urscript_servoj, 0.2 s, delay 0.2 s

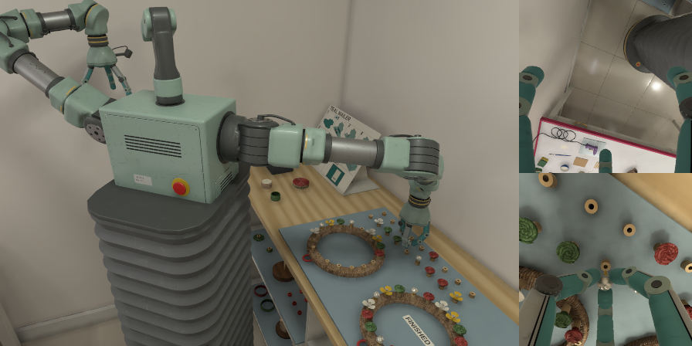R joints 78 78 -116 74 -98 62 -60, 364 -622 883, 0 0 -100, -79 -61 0, 14, tips 0 -15 146, 12 7 146, -14 7 146. L joints 16 123 9 122 -87 115 -97, 264 398 1318, 0 0 -100, 0 -100 0, 142, tips 0 82 147, 71 -41 147, -71 -41 147. Torso joints 490. Base. Camera -695 -488 1657, 83 30 -48, 34 -94 -1
servoj([1.3675, 1.3597, -2.0207, 1.2969, -1.7134, 1.0896, -1.0525]) # right
rq_move(230) # right
set_thumb([0.000, -0.015, 0.146]) # right
set_index([0.012, 0.007, 0.146]) # right
set_middle([-0.014, 0.007, 0.146]) # right
servoj([0.2847, 2.1435, 0.1511, 2.1245, -1.5216, 2.0039, -1.6959]) # left
rq_move(0) # left
set_thumb([0.000, 0.082, 0.147]) # left
set_index([0.071, -0.041, 0.147]) # left
set_middle([-0.071, -0.041, 0.147]) # left
set_torso([0.490])
set_base([0.000, 0.000, 0.0000])

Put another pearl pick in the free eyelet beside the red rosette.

servoj([1.4511, 1.5154, -2.0095, 1.6021, -1.9243, 1.1847, -0.8836]) # right
rq_move(255) # right
set_thumb([0.000, -0.011, 0.144]) # right
set_index([0.006, 0.004, 0.143]) # right
set_middle([-0.008, 0.004, 0.143]) # right
servoj([0.2855, 2.1434, 0.1506, 2.1246, -1.5217, 2.0041, -1.6961]) # left
